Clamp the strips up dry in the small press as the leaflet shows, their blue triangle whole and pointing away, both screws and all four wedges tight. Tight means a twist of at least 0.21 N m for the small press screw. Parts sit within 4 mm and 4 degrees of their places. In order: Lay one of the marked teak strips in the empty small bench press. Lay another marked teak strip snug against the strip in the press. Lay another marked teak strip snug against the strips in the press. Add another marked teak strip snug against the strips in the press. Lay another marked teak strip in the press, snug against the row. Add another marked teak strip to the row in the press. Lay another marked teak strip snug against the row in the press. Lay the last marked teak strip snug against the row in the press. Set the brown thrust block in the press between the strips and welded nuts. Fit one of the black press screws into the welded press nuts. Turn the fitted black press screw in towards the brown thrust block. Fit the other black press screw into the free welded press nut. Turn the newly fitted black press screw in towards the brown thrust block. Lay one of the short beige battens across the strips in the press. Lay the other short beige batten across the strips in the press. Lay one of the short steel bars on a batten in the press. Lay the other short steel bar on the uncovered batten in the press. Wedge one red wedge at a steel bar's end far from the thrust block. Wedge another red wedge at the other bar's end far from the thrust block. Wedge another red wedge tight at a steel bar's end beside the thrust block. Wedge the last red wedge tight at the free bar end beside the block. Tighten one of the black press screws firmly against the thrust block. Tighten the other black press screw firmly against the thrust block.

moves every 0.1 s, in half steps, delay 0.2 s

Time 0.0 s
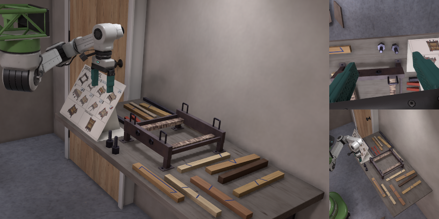C520 R452633654500600500430500571094e395612702

hold
R500496500
R500488500e498488502
R500476500e498476502
R500464500e500464500
R500456500e502458500
R500446498e502450500
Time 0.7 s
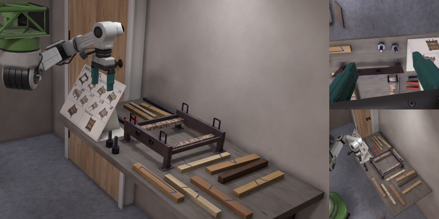C520 R452630655500600500430500571094e395607702

R500450498e502454500
R500456500e500458500
R500464500e498464502
R498462500e500464500
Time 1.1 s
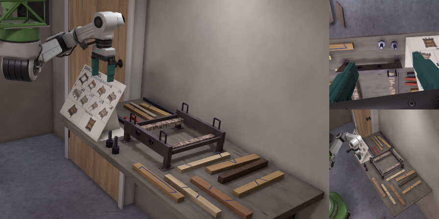C520 R452620654500600500430500571094e395597702

R498454500e500456500
R500452500e500452500
R500454500e500454500
R500454498e502454500
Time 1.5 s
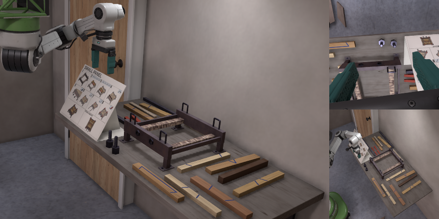C520 R452611655500600500430500571094e395588702

R500454498e502454500
R500454500e500454500
R500452500e498454502
R500454500e500454500
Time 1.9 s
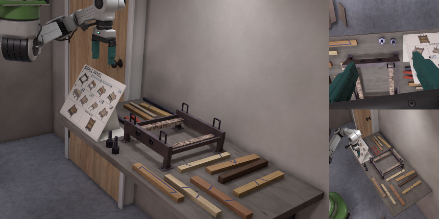C520 R452602654500600500430500571094e395581702

R500456500e500456500
R500458500e500456500
R498462500e498460500
R498472500e496470501
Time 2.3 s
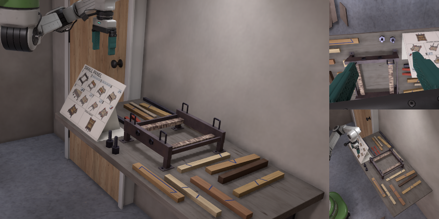C520 R452593655500600500430500571094e395571702

R500486500
hold
hold
hold
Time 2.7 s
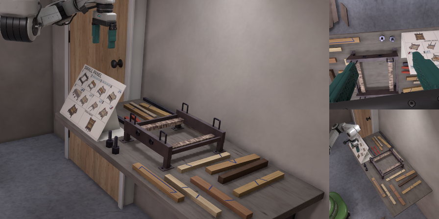C520 R452587655500600500430500571094e395565702

hold
hold
B501500499
B504499497
B509497494
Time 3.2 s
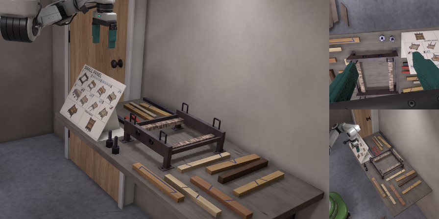C520 R452587654500600500430500571094e395565702

B513495491
B517494489
B520493486
B524492483
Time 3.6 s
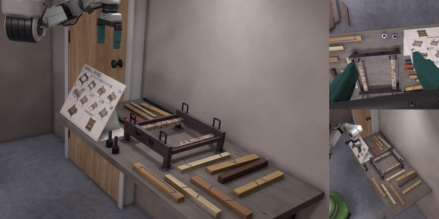C520 R460587654500600500432500573094e404565702

B527491481
B530490479
B532489477
B534488476
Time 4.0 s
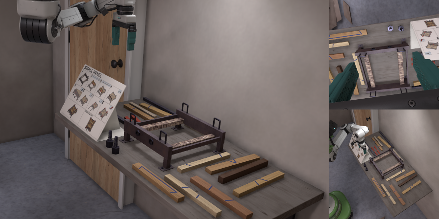C520 R476587651500600500436500577094e424565703

B536488475
B537487474
B538487473
B538487473
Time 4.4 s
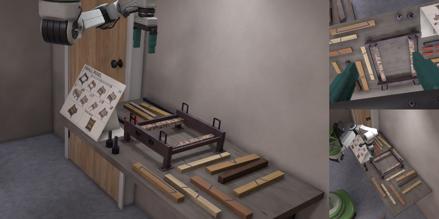C520 R499587646500600500442500581094e450565702

B538487473
B537487474
B536488475
B534488476
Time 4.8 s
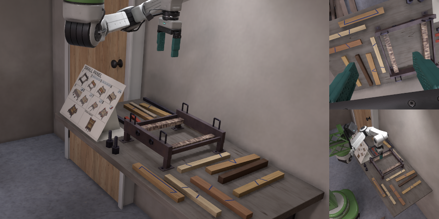C520 R522587639500600500449500586094e478565698

B532489478
B529490479
B526491481
B523492484
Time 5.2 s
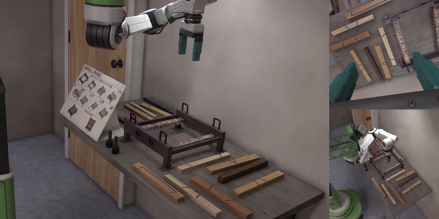C520 R539587632500600500454500589094e496565695

B520493486
B516495489
B512497492
B508498495
